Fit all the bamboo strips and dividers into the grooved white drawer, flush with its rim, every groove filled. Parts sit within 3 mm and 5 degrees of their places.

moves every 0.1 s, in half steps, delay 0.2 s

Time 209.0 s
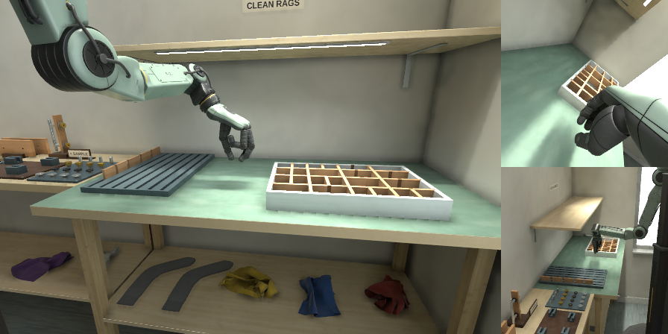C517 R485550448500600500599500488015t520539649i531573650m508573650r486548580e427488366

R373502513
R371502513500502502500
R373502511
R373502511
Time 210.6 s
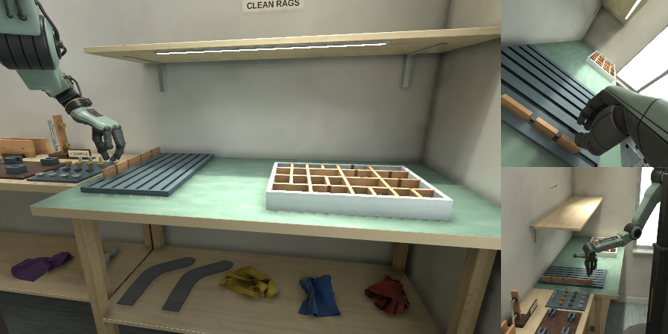C517 R380552459501600500599499486015t520539649i531573650m508573650r486548580e391476386

hold
hold
hold
R502512500
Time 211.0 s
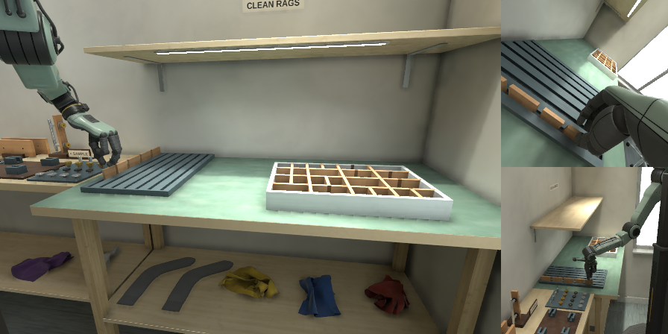C517 R377556459501600500599499486015t520539649i531573650m508573650r486548580e389474388

R502524500500502502500
R500526500
R500522500500500500500
R500516500
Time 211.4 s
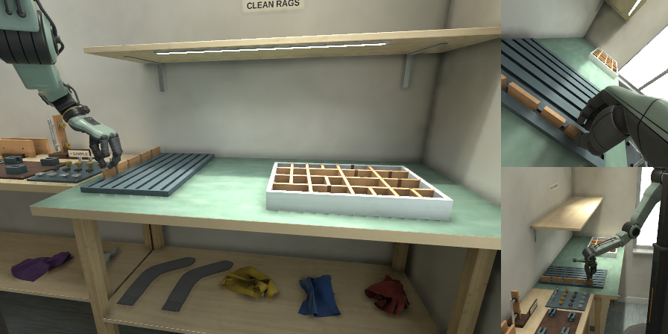C517 R378559459500600500599500485015t520539649i531573650m508573650r486548580e389474389

R500510500
hold
hold
hold
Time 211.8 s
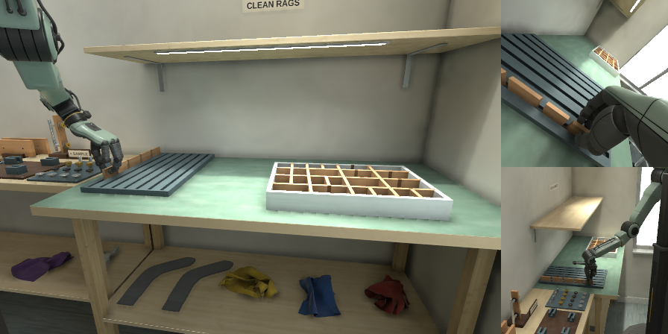C517 R378562459500600500599500485015t520539649i531573650m508573650r486548580e387472391

Rt500503500i500497500m500496499
Rt500505500i500496500m500494499
Ri500496500
Rt500504500i500495500m500496500
Rt500499500i500495500m500501500
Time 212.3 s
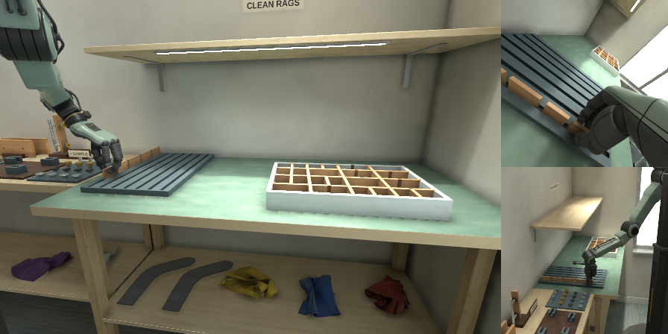C517 R378562459500600500599500485010t520541649i531571650m508570650r486548580e387472391

Rt500501500i500499500m500499500
Rt500507498i499499499m500497499r500500499
Rt501514496i499497498m499494498r500500496
Rt502517494i499494497m499493496
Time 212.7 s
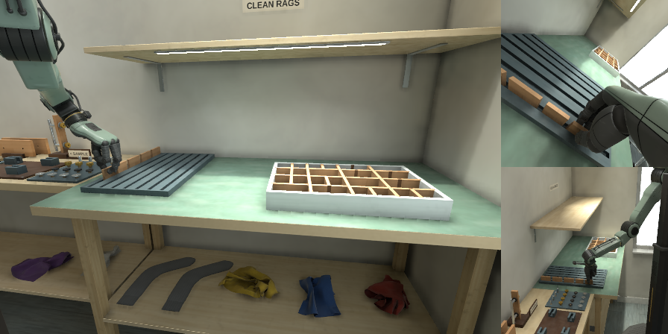C517 R378562459500600500599500485007t520541649i531567650m508569650r486548580e387472391

Rt502515495m499493497r500500496
Ri498492498r500500497
Rm500492497r500500497
Rr500501497
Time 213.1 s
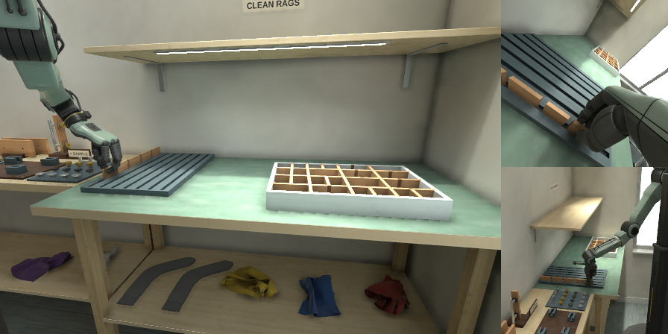C517 R378563459500600500599500485004t520545648i531568649m508568649r487548576e387472391

Rt501514495r500501497
hold
Ri499493497r500497499
Rr500497499
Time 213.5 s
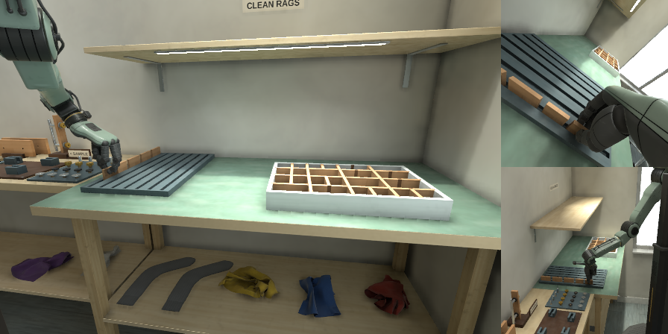C517 R378563459500600500599500485004t520545648i530568650m509568650r486549572e387472391

hold
Rr500498500
hold
hold
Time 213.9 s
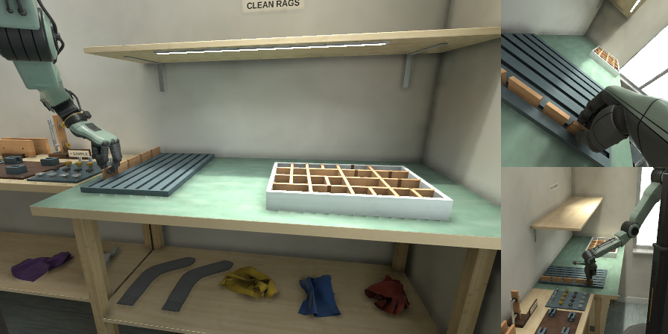C517 R378562459500600500599500485004t519544648i530567650m509567650r487545571e387472391

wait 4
R500496500
R500490500
R500482500
R500474500
R500466500
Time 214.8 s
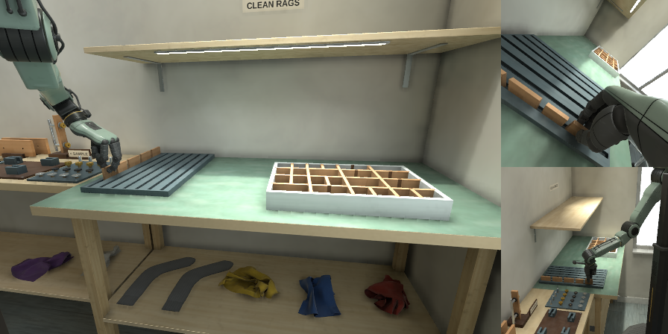C517 R378561459500600500599500485004t519544648i530567650m509567650r487545571e388473391

R500464500
R500466498
R504468498
R524470499
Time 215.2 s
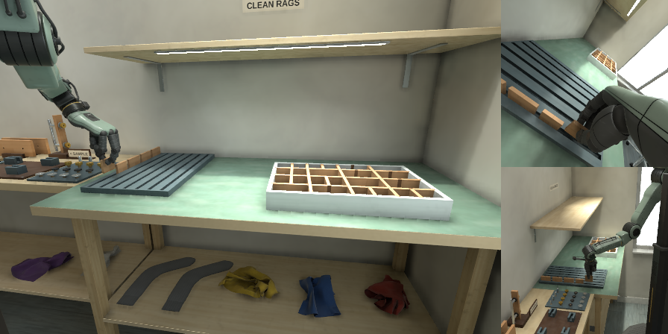C517 R378554459500600500599500485004t520544648i530567650m509567650r487545571e389475388

R550474496
R582484493502500498500
R606492490
R621498487
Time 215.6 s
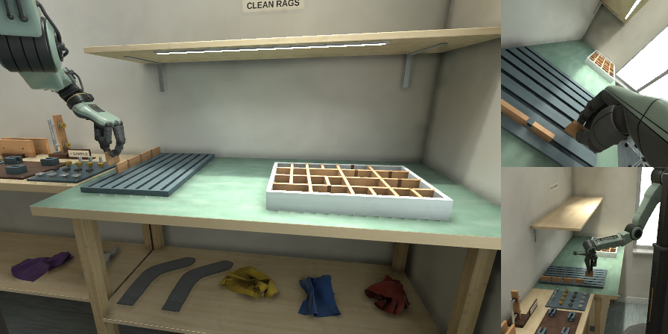C517 R385547458500600500599500485004t520544648i530567650m509567650r487545571e394478384

R625500487502502498500
R625502485
R623502481502500498500
R623500479504500496500
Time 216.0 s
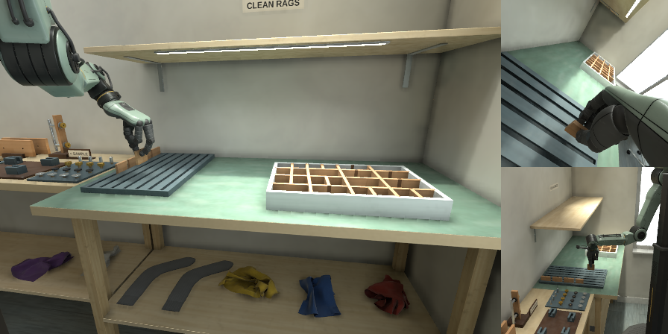C517 R412547455500600501599500485004t520544648i530567650m509567650r487545571e406485374

R623500475
R623500473
R623500471502500496500
R619502469
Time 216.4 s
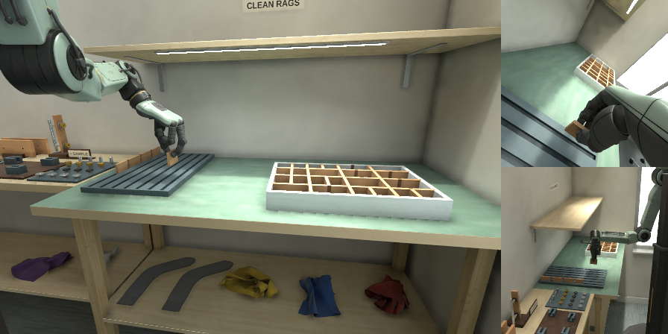C517 R440547450501600503599500485004t520544648i530567650m509567650r487545571e416489364

R619502467504500496500
R619500465
R620500461
R618502458502502496500
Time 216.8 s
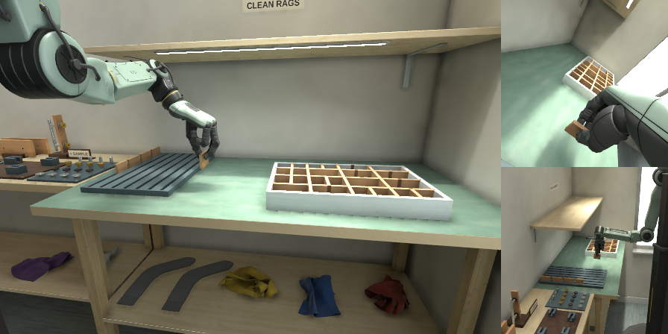C517 R467547443502600505599499485004t520544648i530567650m509567650r487545571e421491356

R618500456
R618500454502500496500
R616502452
R614502448502500496500
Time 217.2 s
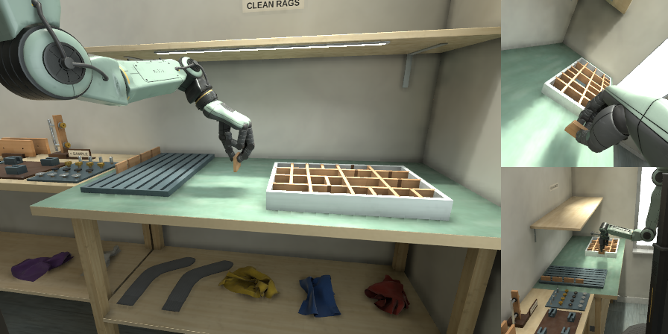C517 R493547433502600506599499485004t520544648i530567650m509567650r487545571e424491352

R614500448
R614500446502502496500
R612500442
R606500444502500498500
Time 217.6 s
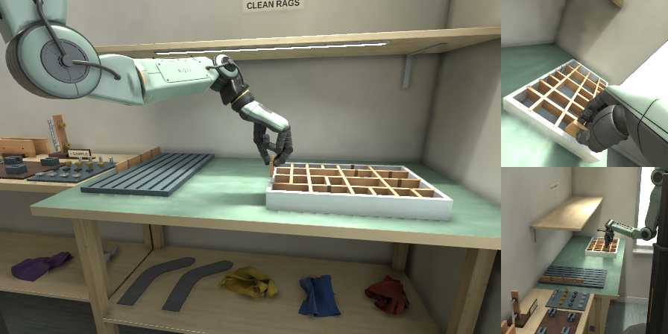C517 R518547421503600507599498485004t520544648i530567650m509567650r487545571e429491352

R600500446504500498500
R586502451
R568504461500502496500
R549508474
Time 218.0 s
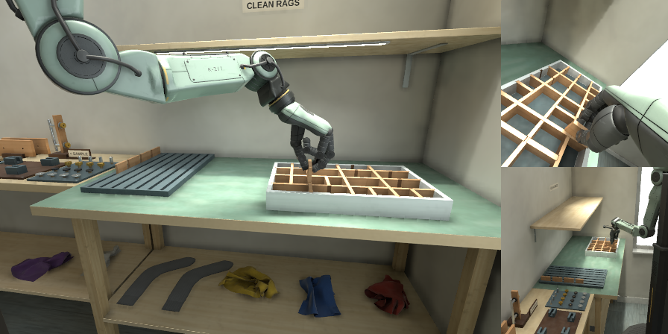C517 R541547408503600509599498484004t520544648i530568650m509567650r487545571e437489353

R531512483500500498500
R516508493
hold
hold
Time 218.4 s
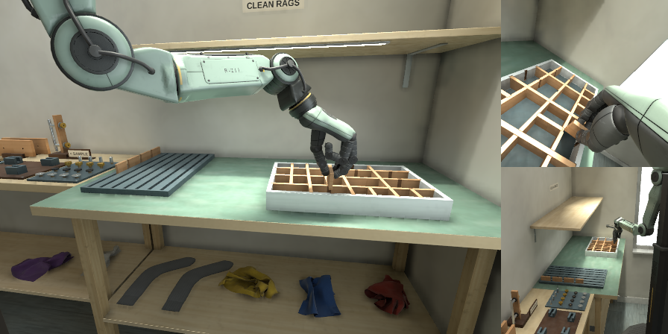C517 R551549403504599509599497484004t520544648i530568650m509567650r487545571e443488354

hold
R500502502500498500500
R500504502498496500500
R500506500
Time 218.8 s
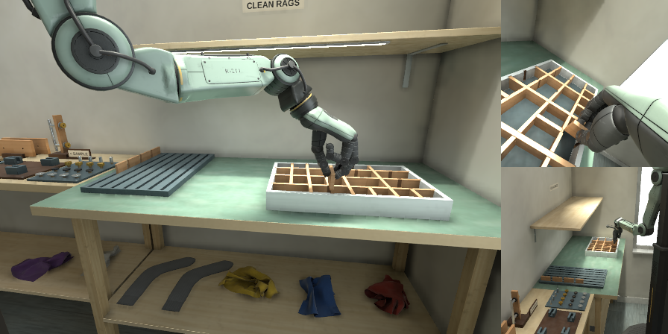C517 R551549403505599509599497484004t520544648i530567650m509567650r487545571e443488354

R500506500
R500506500
R500506500
R500506498
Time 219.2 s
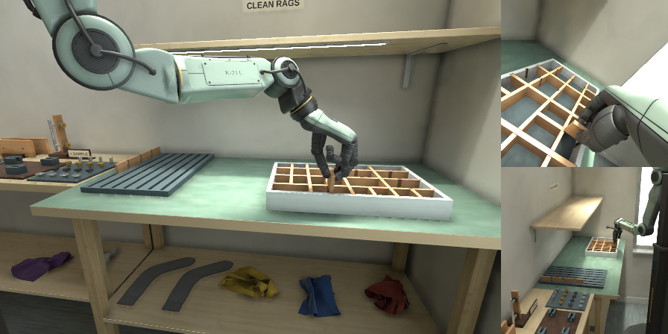C517 R551550403505600508599496486004t520544648i530567650m509567650r487545571e443488354

R498504494498500500500
R498506498494500500500
R500506504490500502500
R502508506486500503500
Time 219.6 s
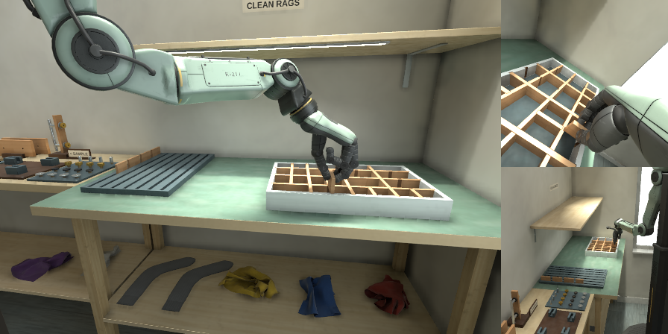C517 R551551402505600507599496486004t520544648i530567650m509567650r487545571e443488354

R502506508488500502500
R500504504
R500500502498500500500
hold
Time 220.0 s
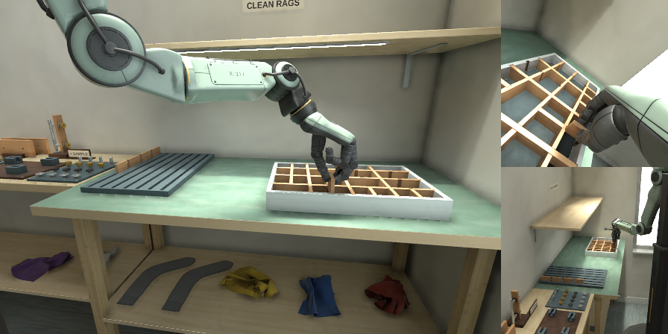C517 R551553403504600499599496486004t520544648i530567650m509567650r487545571e446487357

hold
R500510500502502502500
R500520500
R500524500
